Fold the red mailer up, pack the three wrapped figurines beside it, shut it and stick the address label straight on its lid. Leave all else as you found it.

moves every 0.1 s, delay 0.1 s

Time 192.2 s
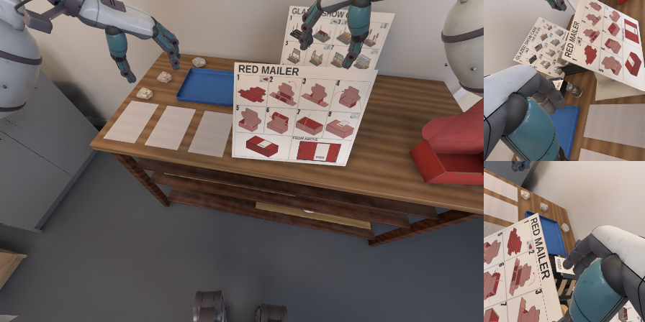C557 R554562371507599515427495569094t522501653i530615655m506616654e640575290 L445572371498598518411506454094t521500654i530385655m506385654e357584286

B511540500
B511540500
B511539499
B511538499
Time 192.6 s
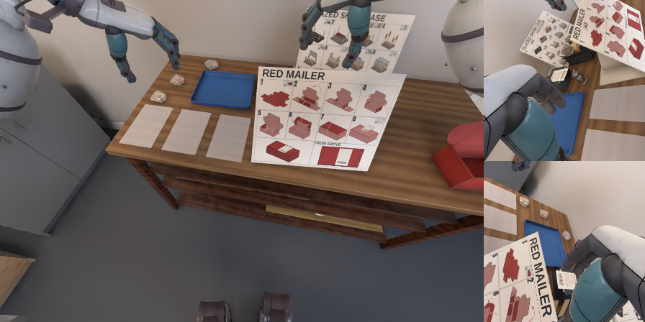C557 R554562371507599515427495569094t522501653i530615655m506616654e640575290 L445572371498598518411506454094t521500654i530385655m506385654e357584286

B510538499
B510538500
B510537500
B510536500
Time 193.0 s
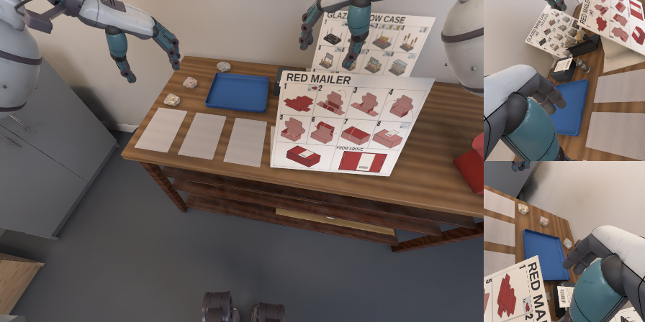C557 R554562371507599515427495569094t522501653i530615655m506616654e640575290 L445571371498598518411506454094t521500654i530385655m506385654e357584286

B510536500
B510535499
B510534499
B509534500
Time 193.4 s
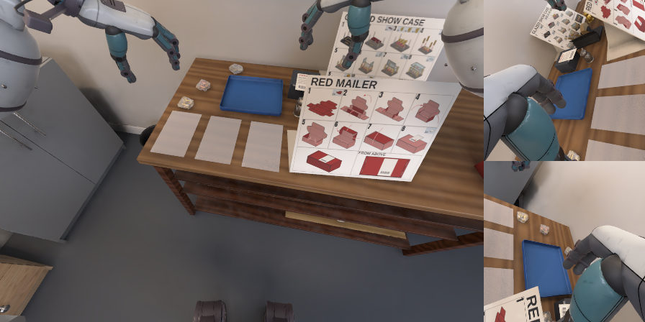C557 R554562371507599515427495569094t522501653i530615655m506616654e640575290 L445572371498598518411506454094t521500654i530385655m506385654e357584286

B509533500
B509532500
B509532499
B509531499
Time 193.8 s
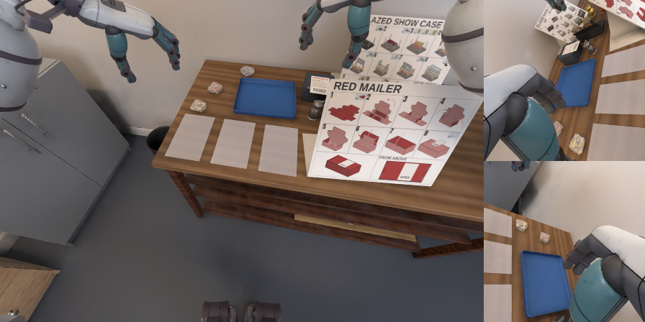C557 R554562371507599515427495569094t522501653i530615655m506616654e640575290 L445572371498598518411506454094t521500654i530385655m506385654e358584286

B508530500
B508529500
B508528500
B507527500
